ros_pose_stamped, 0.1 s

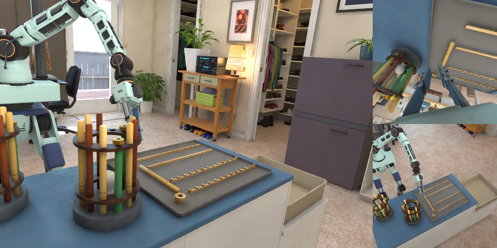R 643 242 849, 56 -10 -82, -36 86 -36, 25. Base. Camera 1411 -231 1131, -71 65 -25, 66 75 7
pose: {position: {x: 0.6433, y: 0.2416, z: 0.8492}, orientation: {x: -0.233, y: 0.925, z: -0.124, w: 0.272}}
gripper: {position: 0.0248}
base: {forward: 0.0000, left: 0.0000, turn_left: 0.000}

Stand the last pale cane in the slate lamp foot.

pose: {position: {x: 0.6316, y: 0.2596, z: 0.8261}, orientation: {x: -0.123, y: 0.939, z: -0.065, w: 0.315}}
base: {forward: 0.0002, left: 0.0001, turn_left: 0.000}
